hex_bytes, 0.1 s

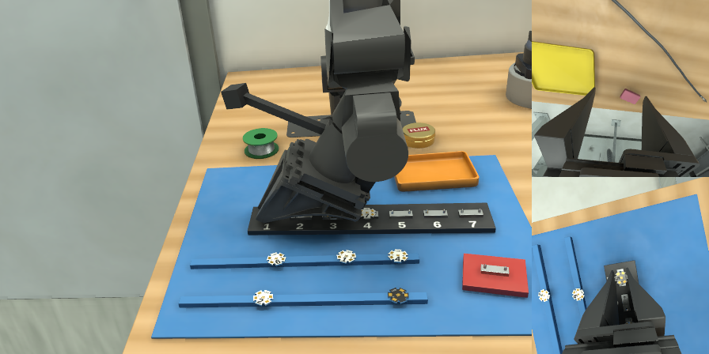R -43 395 572, -49 87 7, 11 -2 99, 20. L 655 292 432, -2 100 -3, 99 1 -16, 75. Camera 1240, -6 52 85, 99 11 0

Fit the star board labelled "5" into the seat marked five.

800800800800800800DF9800800800800800800000
